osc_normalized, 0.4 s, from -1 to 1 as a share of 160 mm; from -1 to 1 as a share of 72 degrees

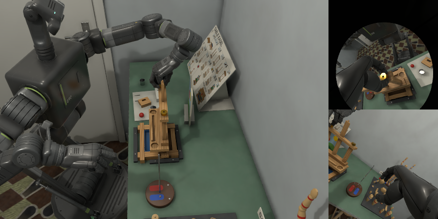R 372 -314 310, 38 18 -91, 82 38 42, 46, tips 15 16 124, 24 77 125, 6 77 125, -10 40 66, -21 39 59. L 422 131 292, 0 -1 -100, 87 49 0, 16, tips 15 -33 124, 23 -61 125, 6 -66 125, -10 -43 56, -22 -42 51. Base. Camera 680 -717 1021, -20 68 -71, 96 28 0

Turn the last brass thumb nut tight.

[0.001, 0.002, 0.000, 0.000, 0.000, 0.000, 0.05, 0.000, 0.000, 0.000, 0.000, 0.000, 0.000, 0.000, 0.000, 0.000, 0.000, 0.000, 0.000, 0.000, 0.000, 0.000, 0.001, -0.003, -0.005, 0.005, 0.000, -0.459, 0.98, -0.008, 0.003, 0.001, 0.000, 0.000, 0.000, 0.000, 0.000, 0.000, 0.000, 0.000, 0.000, 0.000, 0.000, 0.000, 0.000, 0.000, 0.000]
